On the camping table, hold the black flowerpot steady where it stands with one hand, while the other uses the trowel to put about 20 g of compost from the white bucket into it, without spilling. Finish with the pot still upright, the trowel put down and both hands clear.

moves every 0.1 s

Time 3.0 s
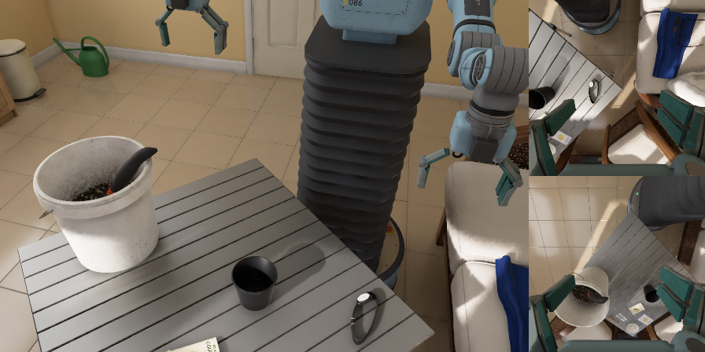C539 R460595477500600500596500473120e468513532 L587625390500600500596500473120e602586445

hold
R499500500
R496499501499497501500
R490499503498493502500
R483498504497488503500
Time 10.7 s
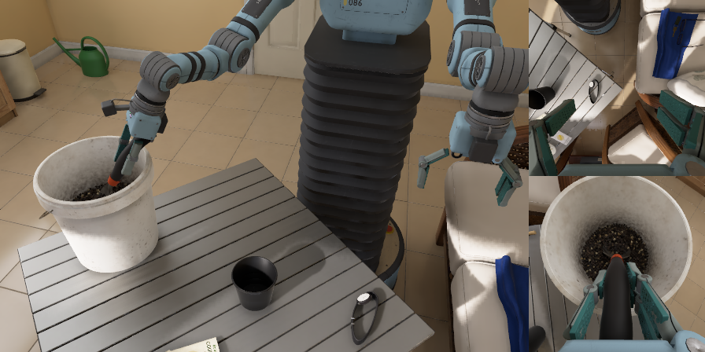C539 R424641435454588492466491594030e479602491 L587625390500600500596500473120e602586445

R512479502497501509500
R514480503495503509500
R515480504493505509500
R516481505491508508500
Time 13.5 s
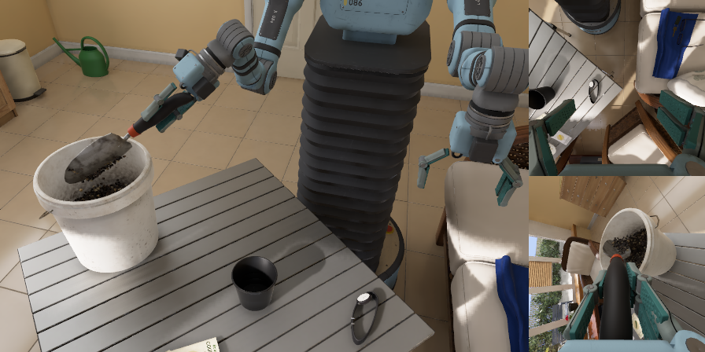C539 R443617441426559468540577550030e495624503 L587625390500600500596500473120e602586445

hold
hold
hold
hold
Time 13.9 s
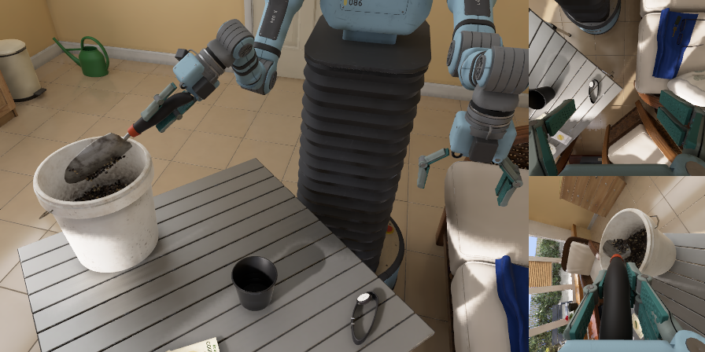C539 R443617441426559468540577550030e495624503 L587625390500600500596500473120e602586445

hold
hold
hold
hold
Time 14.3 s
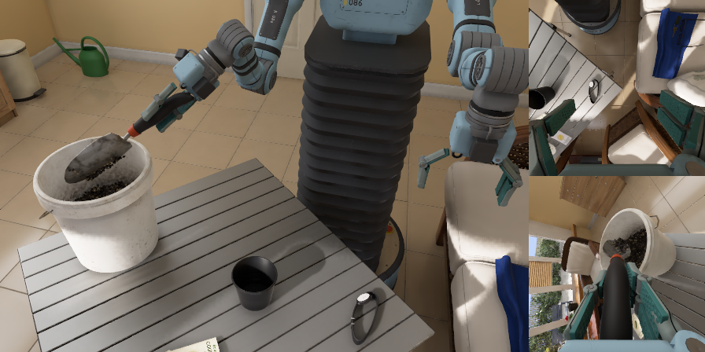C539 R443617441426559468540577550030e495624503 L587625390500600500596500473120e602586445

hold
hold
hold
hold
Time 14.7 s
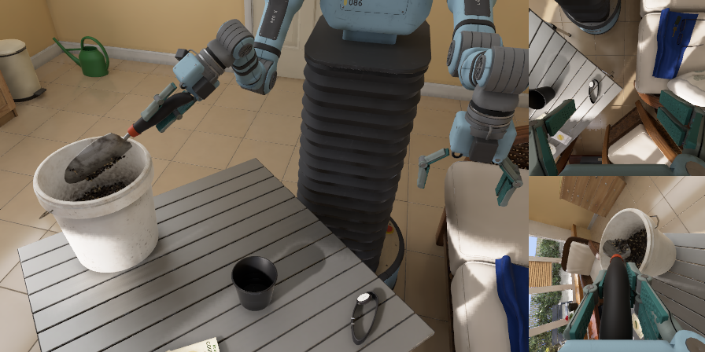C539 R443617441426559468540577550030e495624503 L587625390500600500596500473120e602586445

hold
hold
hold
hold
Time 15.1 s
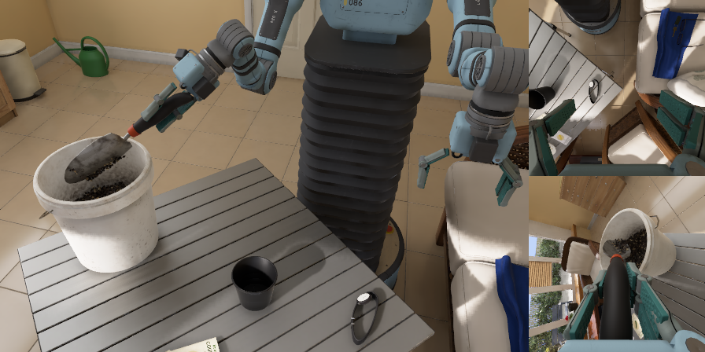C539 R443617441426559468540577550030e495624503 L587625390500600500596500473120e602586445

hold
R499498501501498500500
R497497502502496499500
R495495504504493499500
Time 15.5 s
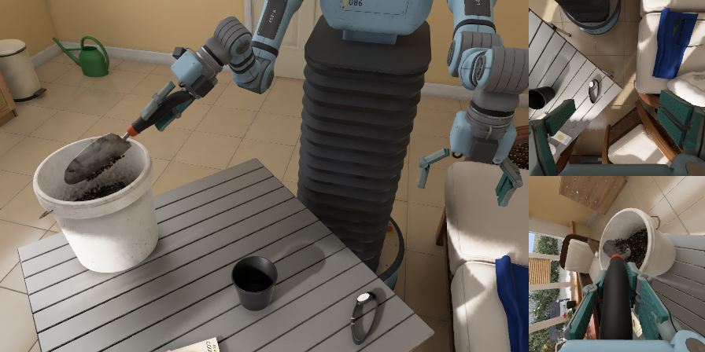C539 R442617442428561466539576553030e493623504 L587625390500600500596500473120e602586445

R493494506506491498500
R492493507508489497500
R490492507509487497500
R490492507510486497500
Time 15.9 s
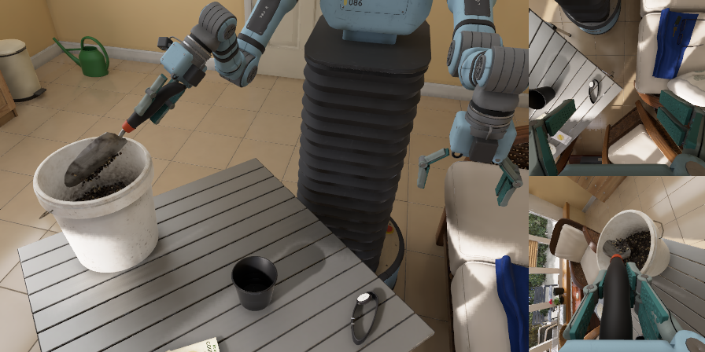C539 R438614444436567462531567567030e483620507 L587625390500600500596500473120e602586445

R489492507510486497500
R489492506509486497500
R488493505509486497500
R488492505509486498500
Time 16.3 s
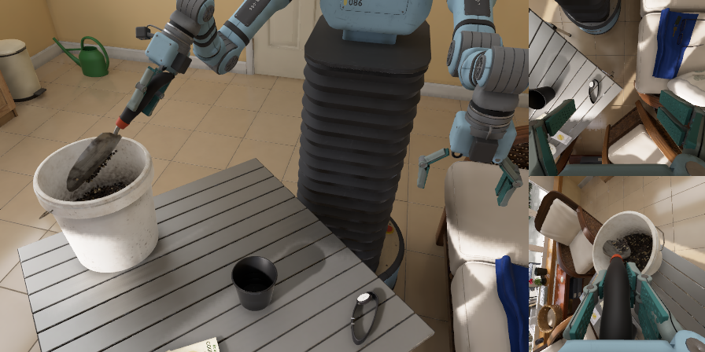C539 R434611446448576461520556581030e471612510 L587625390500600500596500473120e602586445

R488492504509486498500
R488493503508486498500
R488493502508485499500
R488494502508485499500
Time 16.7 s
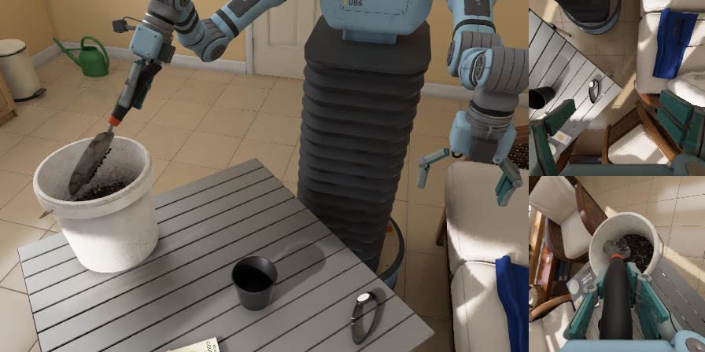C539 R428609447459582460503545589030e463604512 L587625390500600500596500473120e602586445

R488494501508486499500
R488494499508486500500
R488494498508486500500
R489494498507487500500
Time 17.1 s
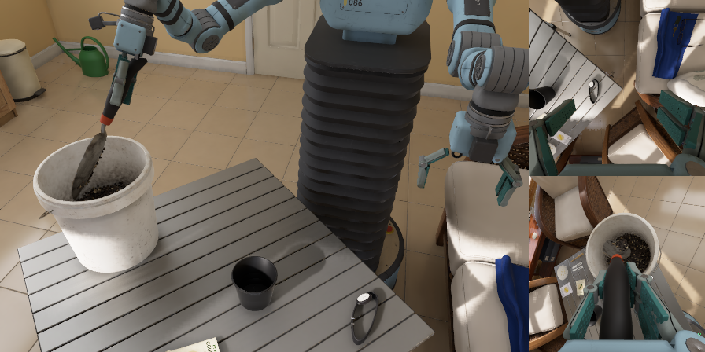C539 R424607447468587463487535593030e460597509 L587625390500600500596500473120e602586445

R492495499506489501500
R493496499504492501500
R496497500503495501500
R498498500
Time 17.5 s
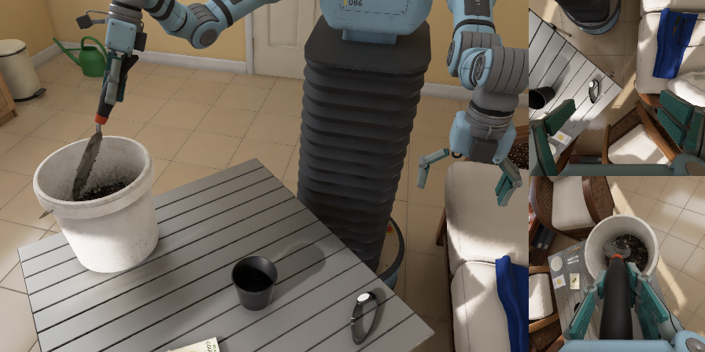C539 R421606446473590465475528593030e460593507 L587625390500600500596500473120e602586445

hold
hold
hold
hold
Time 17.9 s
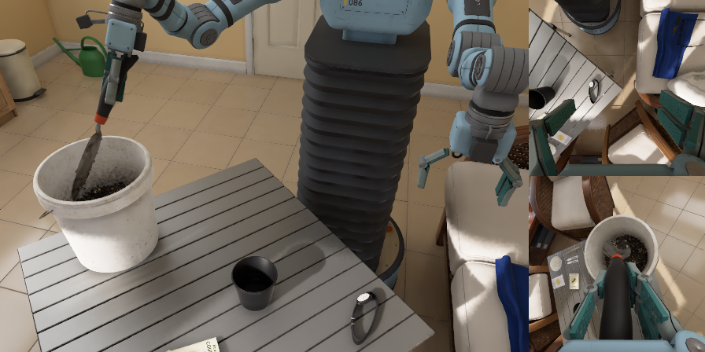C539 R421606446472590465475528593030e460593506 L587625390500600500596500473120e602586445

hold
hold
hold
hold
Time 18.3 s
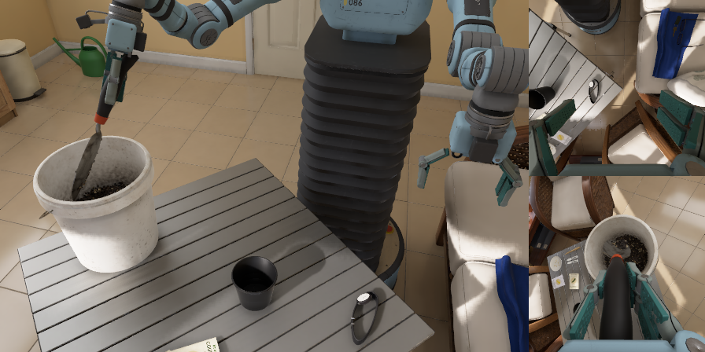C539 R421606446472590465475528593030e460593506 L587625390500600500596500473120e602586445

hold
hold
R500497501499500499500
R499495502498501498500
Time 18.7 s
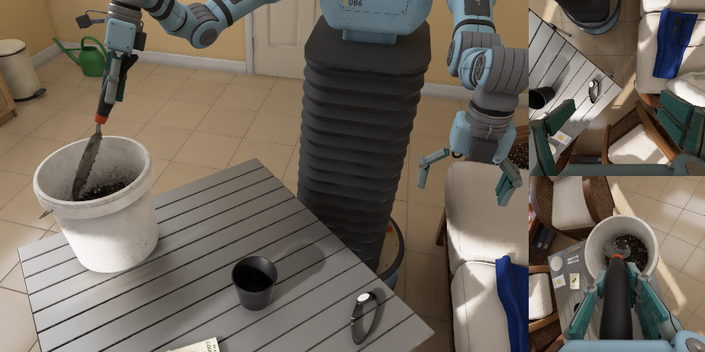C539 R421606446473590465475529592030e460593506 L587625390500600500596500473120e602586445

R497491503496503496500
R496489504495504494500
R495486504494505493500
R494485504494506493500
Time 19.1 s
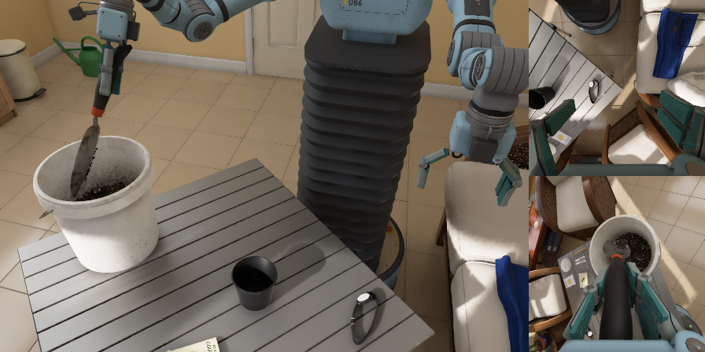C539 R419601448479589460483537591030e457589508 L587625390500600500596500473120e602586445

R495486504494505493500
R496487504495505494500
R497490503496504495500
R497493502497503497500
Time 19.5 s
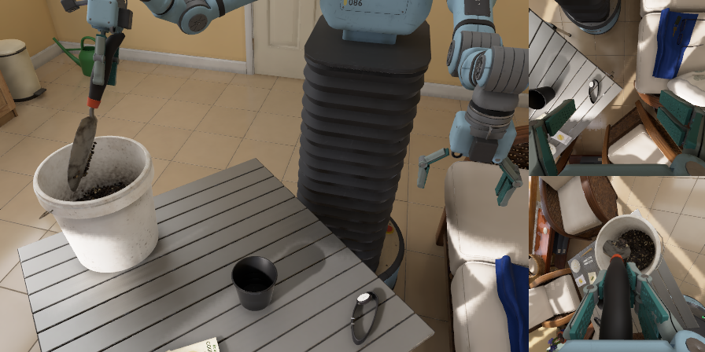C539 R417597449484588456493544590030e455585510 L587625390500600500596500473120e602586445

hold
R500498500
hold
hold
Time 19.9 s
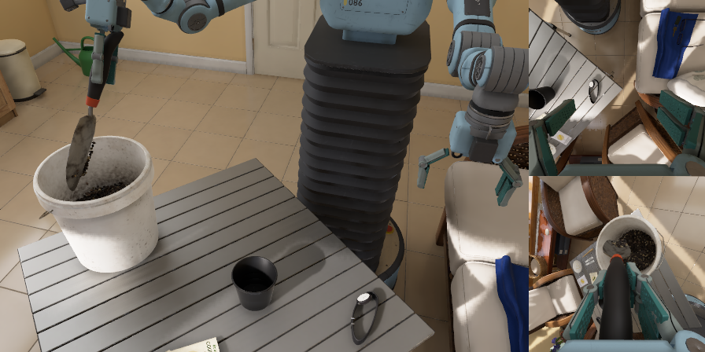C539 R417597449484588455494544589030e455585511 L587625390500600500596500473120e602586445

hold
hold
hold
hold
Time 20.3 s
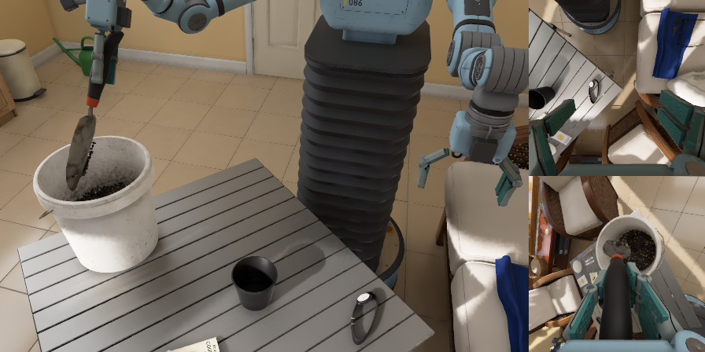C539 R417597449484588455494544589030e455585510 L587625390500600500596500473120e602586445

hold
hold
hold
hold
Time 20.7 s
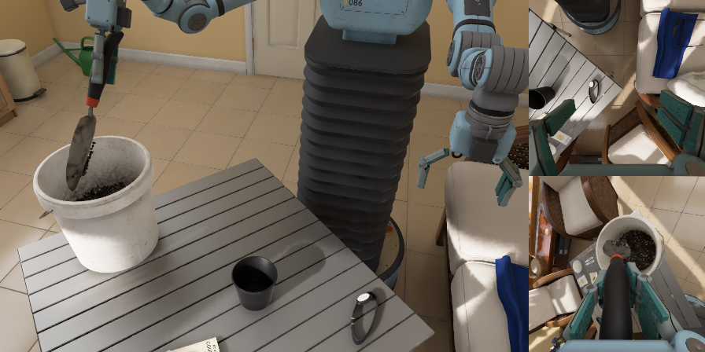C539 R417597449484588455494544589030e455585510 L587625390500600500596500473120e602586445

hold
R500499501500499500500 L497500500499498501500
R500499502500498501500 L492501499498495503500
R500499504500497502500 L486502497497492505500
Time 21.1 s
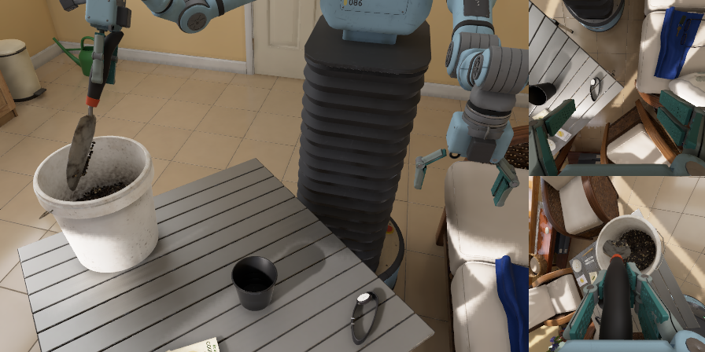C539 R416597449484588455492544589030e454585511 L584625390498600498597502478120e602587445

R501500505500496503500 L481503496497488508500
R501500506500495504500 L476503496496486510500
R500499507499494505500 L474503496496484511500
R501499507499493505500 L473503496497484511500
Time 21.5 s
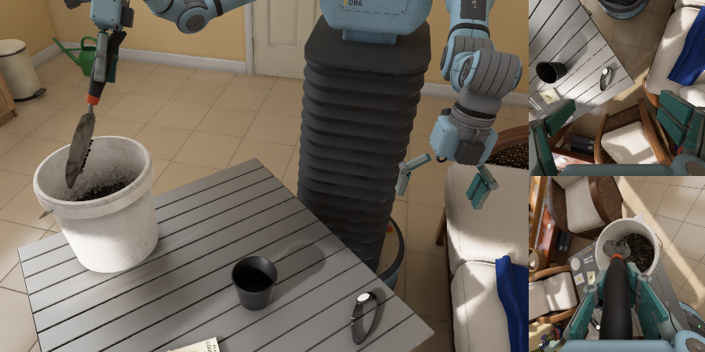C539 R416597451482586453482544588030e453586515 L575627388486599492599514498120e600589447

R501499507500493506500 L473502497497484512500
R502499506500493506500 L473500498498484512500
R504498506500493506500 L473500498499484513500
R505496505499492506500 L473499498500485514500
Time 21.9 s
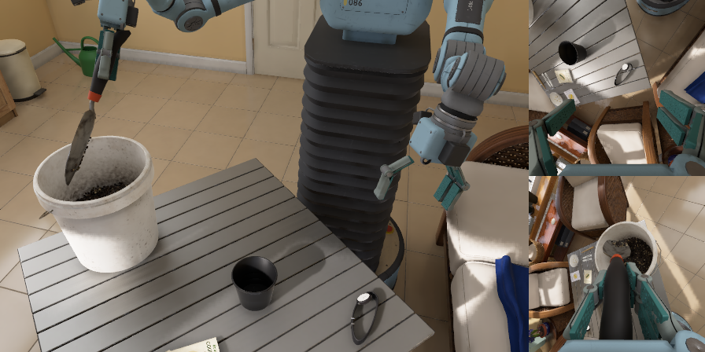C539 R417596454478584451470542585030e452588521 L563627387472595485593530519120e598592449

R506495504499492505500 L474498499501485514500
R509494502499492505500 L475497500501485514500
R511493501499491505500 L475496500502485514500
R513491499498491505500 L476495501503486514500
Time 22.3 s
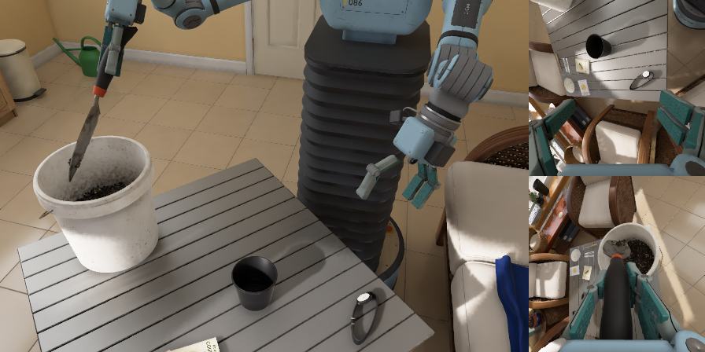C539 R421594455478582447456541580030e450588526 L553626386459589480580546539120e596595451

R516489497498490505500 L477494501504486514500
R519487495497490505500 L477494502504487514500
R521485494497489504500 L478494502505487514500
R522484492496489504500 L479492503505487514500
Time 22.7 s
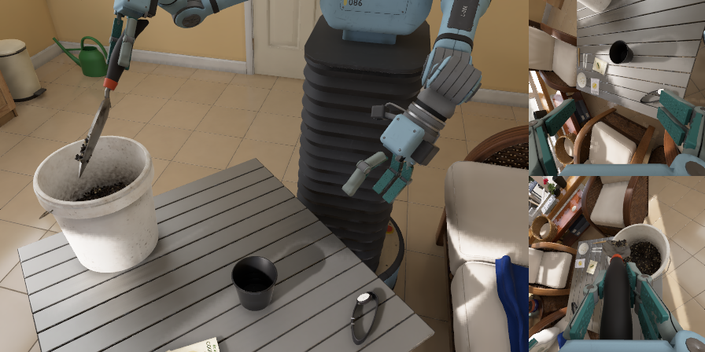C539 R429589453481578441443540571030e450588527 L543623387447581476561556556120e594598453

R523483491496489503500 L480491503506488514500
R525482490495489503500 L480492503506488514500
R527482490495488502500 L480491503507488515500
R528482489495488502500 L481490504508489515500
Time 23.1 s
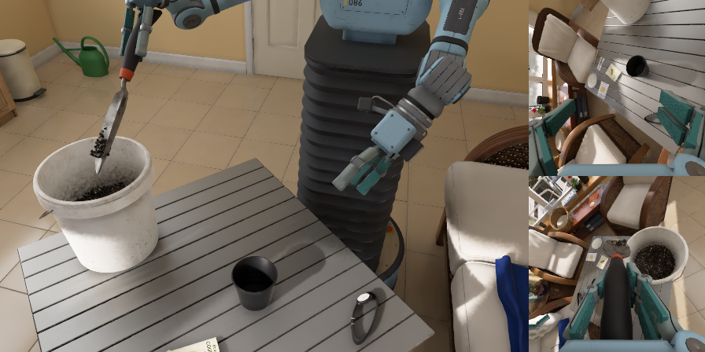C539 R439582449487574434431541559030e450587524 L535620388436572473538560571120e592601455

R527483489495489502500 L482489504508490515500
R527484490495489502500 L483489504508490514500
R528485491494489502500 L484489504509490514500
R527486492494489501500 L484488505510490515500
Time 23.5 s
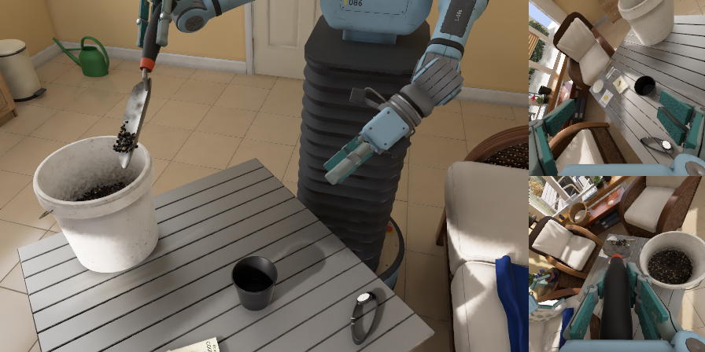C539 R449577445494569428422542547030e452588519 L529616389427563472518556581120e591603457

R528487492494488501500 L485487505510491515500
R528488492494488501500 L486487505510492514500
R527489493494489501500 L487488505510492514500
R527490494494489501500 L488487505511492514500
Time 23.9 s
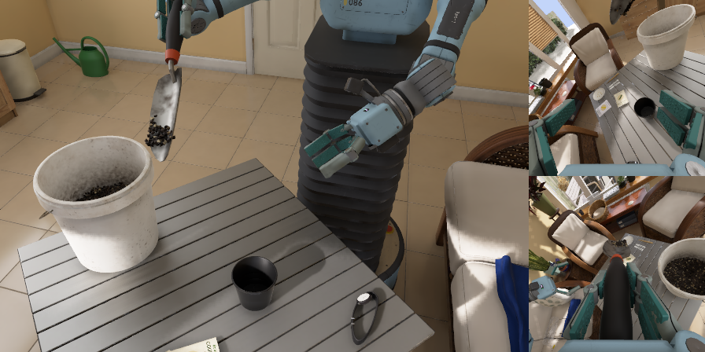C539 R461572442506563422415544528030e453588516 L522610391419550470493543590120e589605459

R527491494494489501500 L488487506511493514500
R528492494494489501500 L488486506512493515500
R528492494494489500500 L490486505512493515500
R527493494493489500500 L491486505512494514500
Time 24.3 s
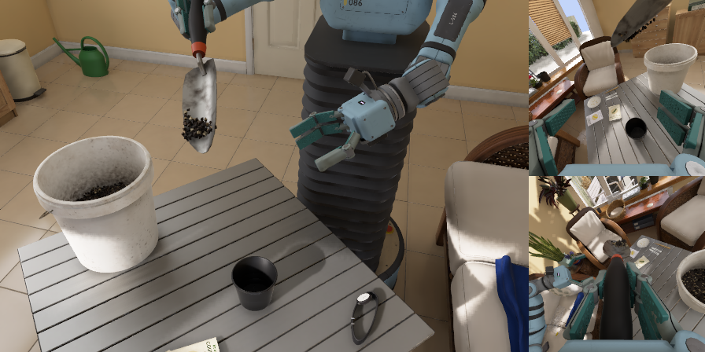C539 R472569439518556419411544511030e455590512 L517605393413538469477524594120e588607462

R527494494493489501500 L491486505512494514500
R526495494494490501500 L492487505511495513500
R525495494494490500500 L494488504510496512500
R521495494495492499500 L496491503507497509500
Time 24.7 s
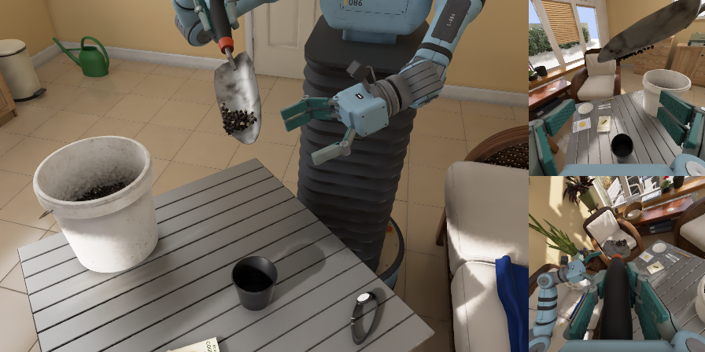C539 R483567437529549418410544495030e458592509 L514599395409527468468504595120e587609464

R517496495495493500500 L497494502505498506500
R513497496496495500500 L498496501503499503500
R509498498498496500500
R504499499499498500500
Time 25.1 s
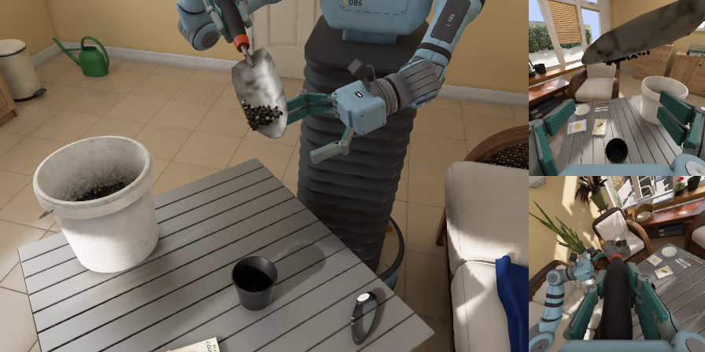C539 R487566436534546418411543488030e460594507 L513598395409525467466500594120e586609465

R502499500
hold
hold
hold
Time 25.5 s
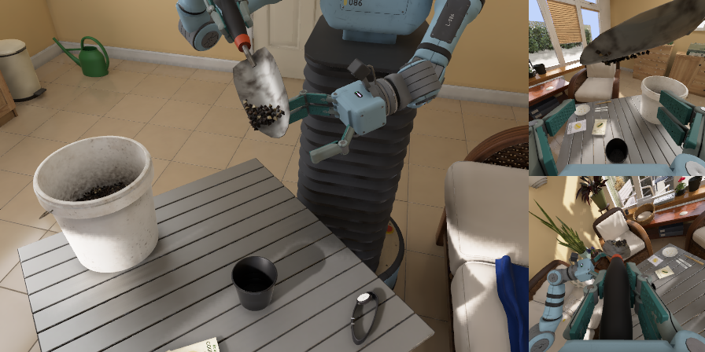C539 R487566435534546418411543487030e461594506 L513598395409525468466500594120e586609465

L501500500
hold
hold
hold
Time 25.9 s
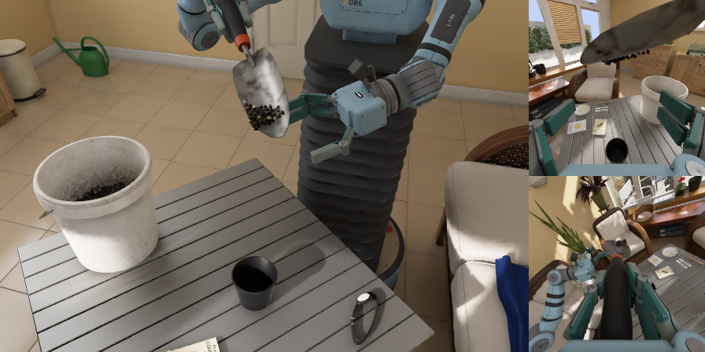C539 R487566435534546418411543487030e461594506 L514598395409525468466500594120e587609465

R496498504501502500500
R491498508502503501500
R485498513504506502500
R480498516505508503500
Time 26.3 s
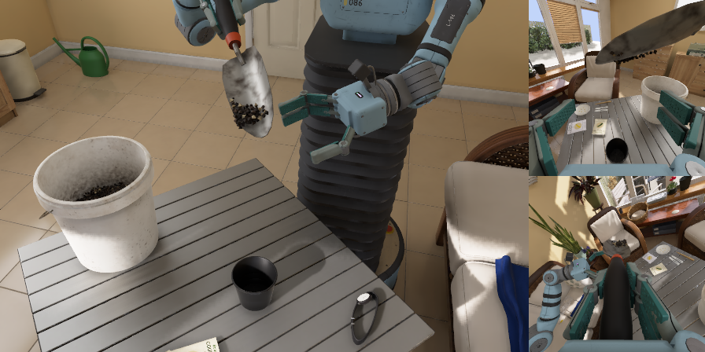C539 R483565439528550418409542495030e458592509 L514598395409525468467500594120e587609465

R475501518507510504500
R472505519508512505500
R471510517508514505500
R470514515508514505500
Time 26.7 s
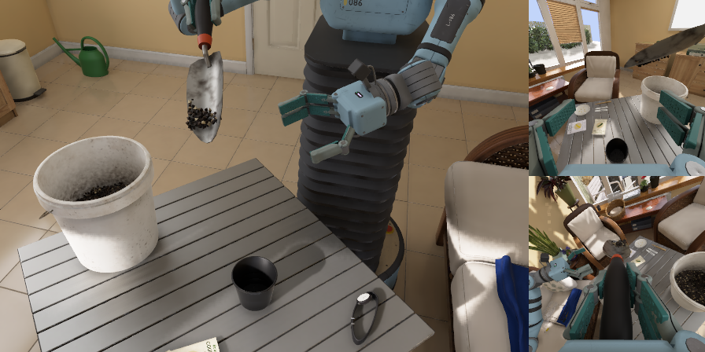C539 R472568446511560420408536514030e454588515 L514598395409525468467500594120e587609465

R470519512508515504500
R470522510508515504500
R469524507507516504500
R469526504507516504500
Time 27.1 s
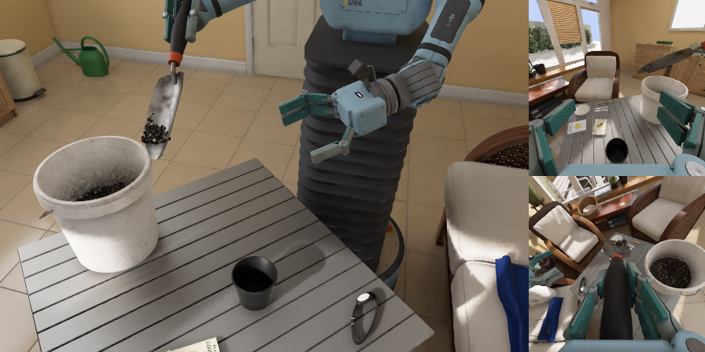C539 R459577449491567427411528537030e452589520 L514598395409525468467500594120e587609465

R469528502508516503500
R469529500508516503500
R468529497508516503500
R467529496508516502500
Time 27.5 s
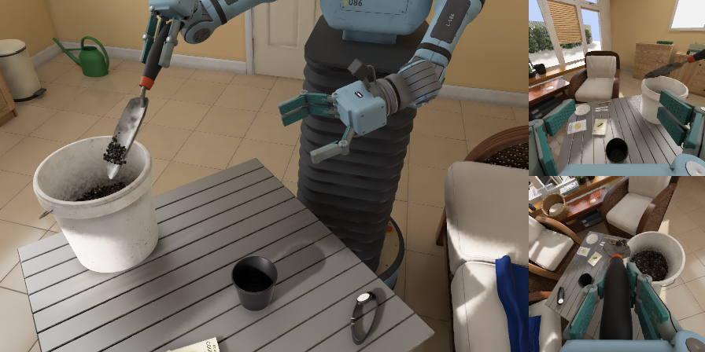C539 R446589448475574438421520557030e455595519 L514598395409525467466500594120e587609465

R467529495508516502500
R467530493508516502500
R470529492508515502500
R472528492508515501500
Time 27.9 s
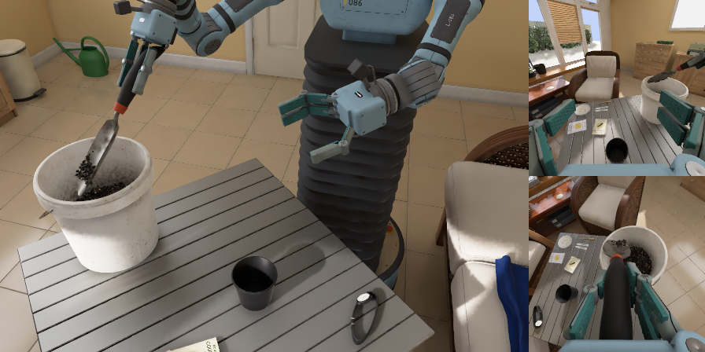C539 R433601445463581454434512574030e461600511 L514598395409525467466500594120e587609465

R477527492509515501500
R483525491510514500500
R493524492510512499500
R502523493510510498500
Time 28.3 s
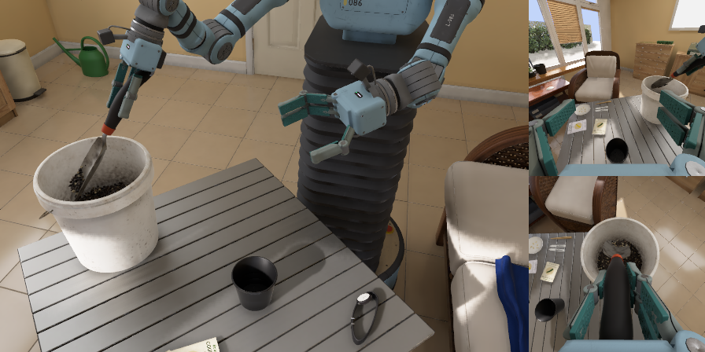C539 R426612441458587474449501586030e468600500 L513598395409525467466500594120e587609465

R509523494509508498500
R512523494507506497500
R510524495505504497500
R505523496503502497500
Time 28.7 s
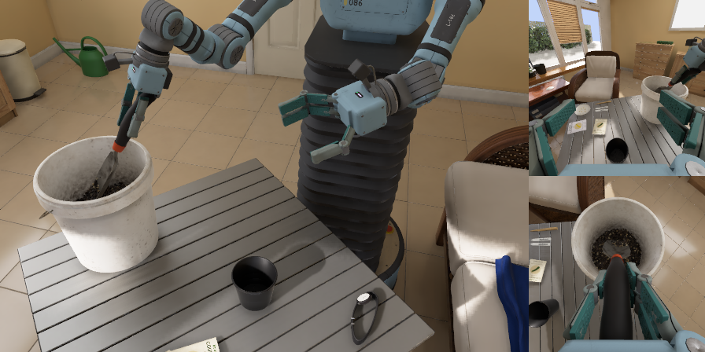C539 R430622439460591486456495590030e475601494 L514598395409525467466500594120e587609465

R499521497
R496519498501500499500
R495517498
R494517498
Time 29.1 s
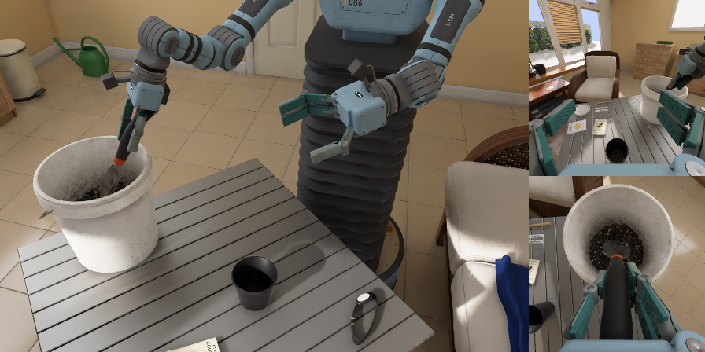C539 R428630438462592488457494590030e476602494 L513598395409525468466500594120e587609465

R494517498499500501500
R494516499
R494516499499500502500
R494516499499500503500
